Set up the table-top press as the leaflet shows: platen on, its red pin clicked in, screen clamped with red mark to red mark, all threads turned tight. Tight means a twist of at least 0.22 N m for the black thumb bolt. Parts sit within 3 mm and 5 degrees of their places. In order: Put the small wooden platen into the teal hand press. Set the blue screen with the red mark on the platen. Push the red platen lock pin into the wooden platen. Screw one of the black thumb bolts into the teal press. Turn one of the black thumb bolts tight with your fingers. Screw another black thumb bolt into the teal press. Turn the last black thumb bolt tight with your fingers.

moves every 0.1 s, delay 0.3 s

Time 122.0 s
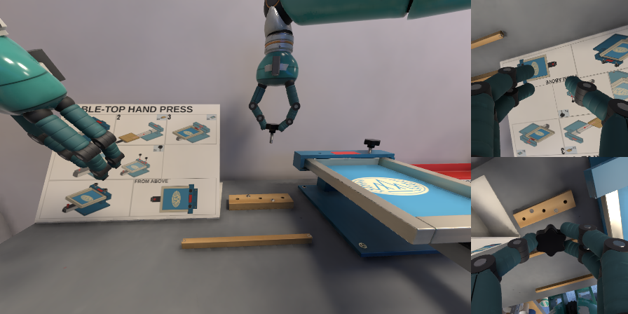C517 R526508350500600500600500492024t500479645i512520646m488522646e574465295 L448518306509588546405494529034t500526645i512475646m488475646e375480249

R531499505500447500500
R531499505500448500500
R531499506501447500500
R530498506501447500500
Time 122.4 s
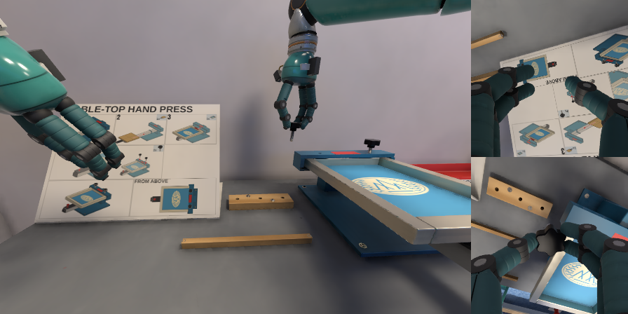C517 R540507353500600500576500565024t500479645i512520646m488522647e582464293 L448518306509588546405494529034t500526645i512475646m488475646e375480249

R530499506500447500500
R529499505500451500500
R518499503501469500500
hold
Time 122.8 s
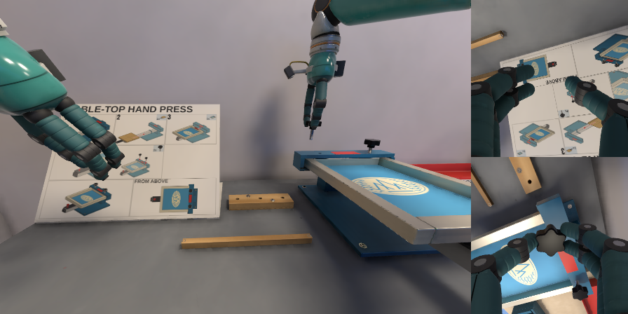C517 R553507355500600499507501600024t500479645i512520646m488522647e588464291 L448518306509588546405494529034t500526645i512475646m488475646e375480249

R500500500500498499500t500527487i500478491m500475490
Rt500521492i500483494m500480493
hold
R500501500
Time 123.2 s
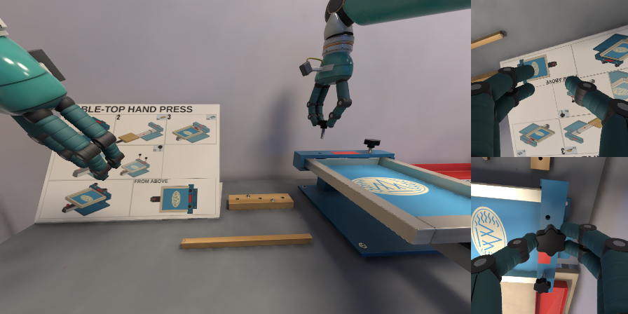C517 R558507356500600500479500598024t500479645i512520646m488522647e590463290 L448518306509588546405494529034t500526645i512475646m488475646e375480249

R499508499501500499500t500521491
R498515497502500499500
R498518497503500498500
R499516497503500498500
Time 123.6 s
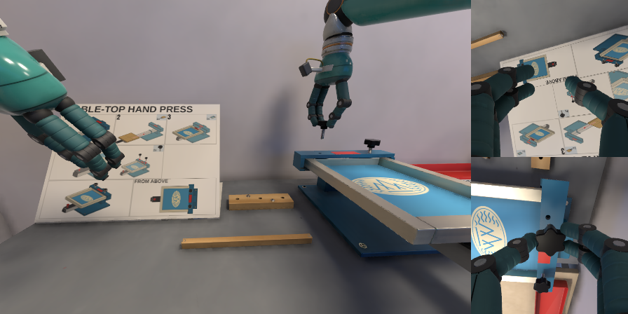C517 R557508356501600500479500598025t500479645i512520646m488522647e590464290 L448518306509588546405494529034t500526645i512475646m488475646e375480249

R500510498
hold
hold
hold
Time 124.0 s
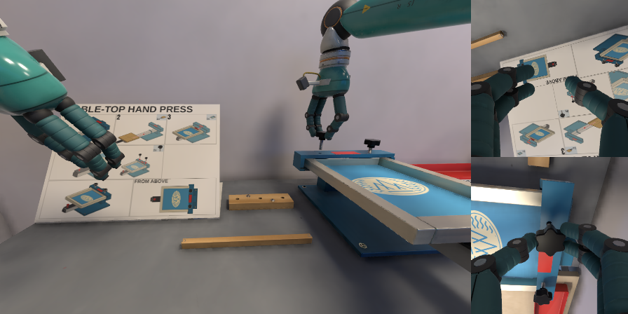C517 R557514355503600504479497598025t500479645i512520646m488522647e593467289 L448518306509588546405494529034t500526645i512475646m488475646e375480249

R500502500
R500504500
R500505500
R500505500
R500505500
R500504500
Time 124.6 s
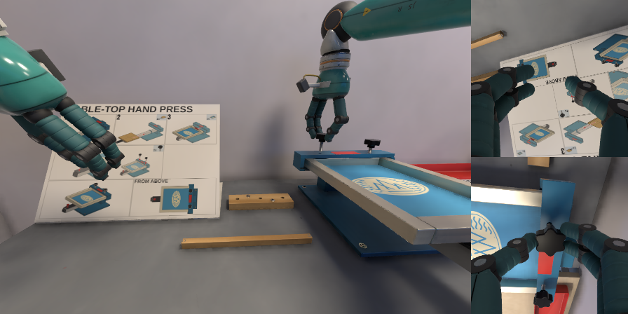C517 R557516355503600504479497598025t500479645i512520646m488522647e593468289 L448518306509588546405494529034t500526645i512475646m488475646e375480249

R500504500
R500504500
R500505499
R500500500t500523491m500479492
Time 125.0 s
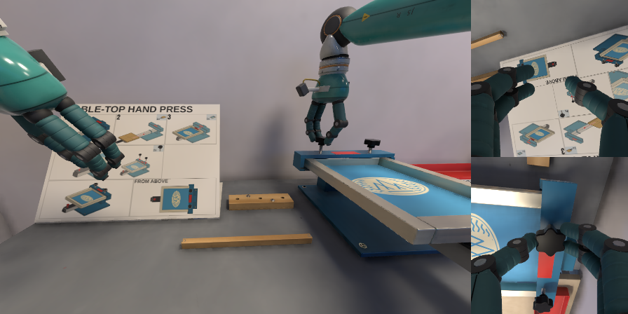C517 R557518355503600504479497598025t500479645i512520646m488522647e594469289 L448518306509588546405494529034t500526645i512475646m488475646e375480249

R499500500t500524490i500481493m500477491
hold
Rm500478491
hold
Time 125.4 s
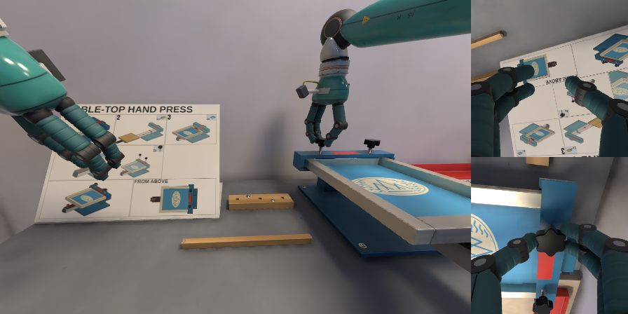C517 R557518355503600504479497598025t500479645i512520646m488522647e594469289 L448519306509588546405494529034t500526645i512475646m488475646e375480249

hold
R499500499498524502500t500527488i500479492m500475490
R499500500497548504500t500530485i500477490m500473488
R499500500497557503500
R499500499499558501500m500473489
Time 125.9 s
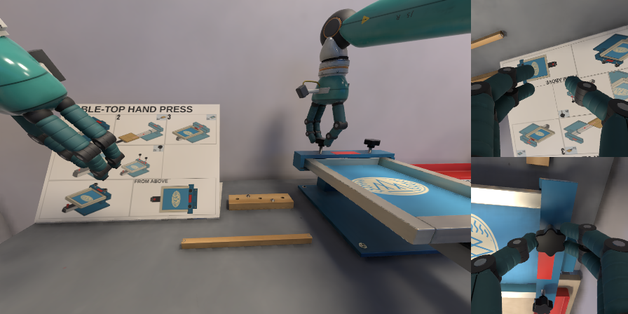C517 R557518355502600503493498600025t500479645i512520646m488522646e593469289 L448518306509588546405494529034t500526645i512475646m488475646e375480249

R500500499499558501500
R500500499499558501500
R500500498499558500500
R500500498499558500500
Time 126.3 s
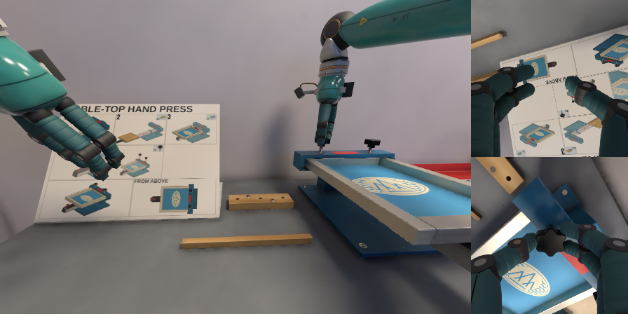C517 R557518355500600501570499571024t500479645i512520646m488522646e592469290 L448518306509588546405494529034t500526645i512475646m488475646e375480249

R500500498499558501500
R500500497499558501500
R499500497499558501500
R499500497499559501500
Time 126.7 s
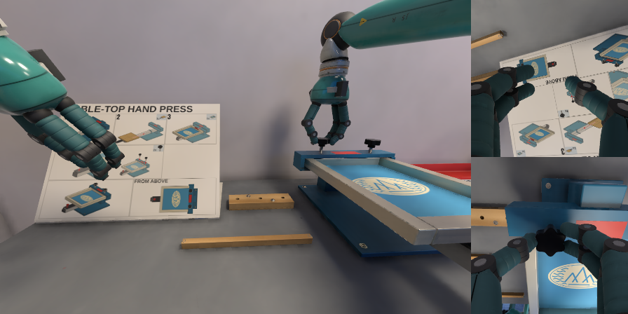C517 R558518356501600500600499493024t500479645i512520646m488521646e592470290 L448518306509588546405494529034t500526645i512475646m488475646e375480249

R499500496499559501500
R499500496499558501500
R498500497499558500500
R498500497499558500500
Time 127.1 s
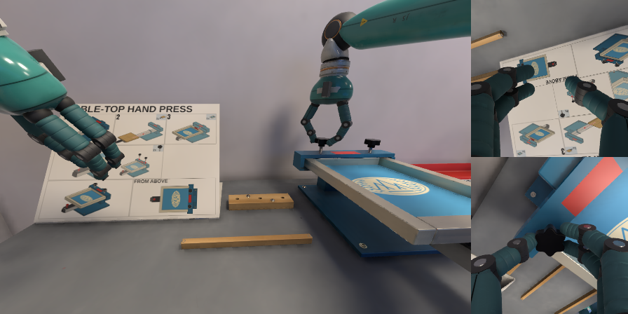C517 R558518356500600500559500419024t500479645i512519646m488521646e592470290 L448518306509588546405494529034t500526645i512475646m488475646e375480249

R497500497499558501500
R497500497500558501500e502506499
R497500497500558500500i500479492m500475490
R497500498499558500500
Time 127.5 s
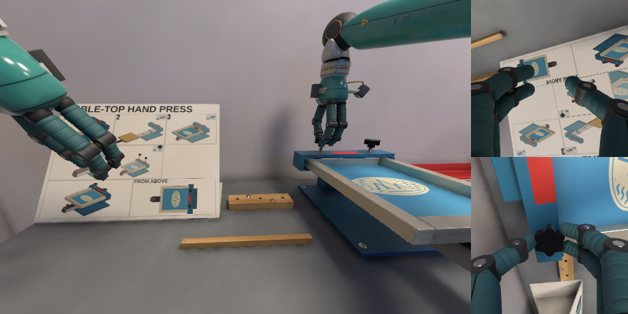C517 R558518355500600500477500403024t500478645i512519646m488520646e592470290 L448518306509588546405494529034t500526645i512475646m488475646e375480249

R497500498499558500500
R497500498499558501500
R497500499499558501500
R497500499499558500500
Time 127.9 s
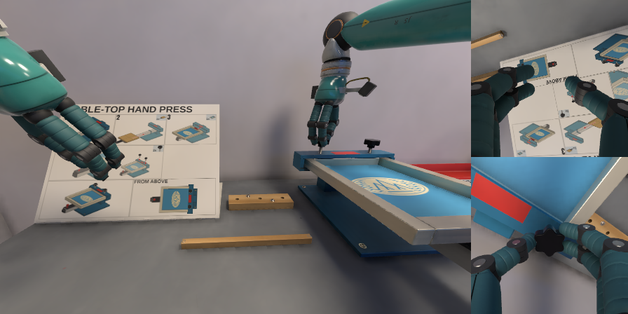C517 R558519355500600501411500455024t500478645i512519646m488520646e593472290 L448519306509588546405494529034t500526645i512475646m488475646e375480249

R497500499499558500500
R498500499499554500500t500524490i500484494m500481493
R499499499500533500500t500508497i500494498m500493498
R500499498500507500500t500499500i500501500m500501500
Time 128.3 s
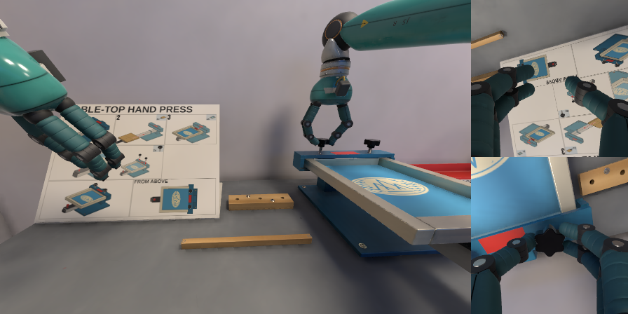C517 R558519355500600500408500538024t500478645i512519646m488521646e592473290 L448519306509588546405494529034t500526645i512475646m488475646e375480249

R501499498500478501500t500498500i500502500m500502500
R501499499500455500500t500497500i500503500m500503500
R501499501501444500500t500496500i500504500m500503500
R500500502500441500500t500494500i500507500m500505500
